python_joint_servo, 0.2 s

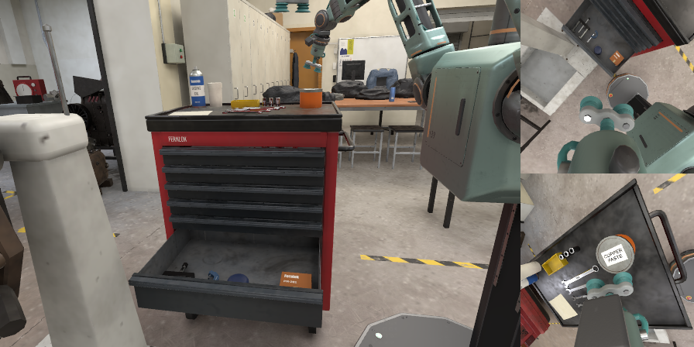R joints 162 10 -59 92 -18 -43 64, 416 -668 739, 26 -32 -91, -92 21 -34, 40. L joints 160 -9 51 67 74 -81 96, 452 -15 846, 5 -10 -99, -87 -49 1, 40. Torso joints 545. Camera 401 677 728, 17 -93 -32, -98 -17 -3
right.servo_j([2.819, 0.174, -1.032, 1.609, -0.318, -0.756, 1.121])
right.gripper.move(0.040)
left.servo_j([2.797, -0.155, 0.894, 1.164, 1.291, -1.422, 1.673])
left.gripper.move(0.040)
torso.move(0.545)

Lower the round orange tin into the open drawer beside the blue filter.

right.servo_j([2.814, 0.193, -1.053, 1.584, -0.310, -0.746, 1.101])
left.servo_j([2.797, -0.154, 0.894, 1.165, 1.291, -1.422, 1.673])
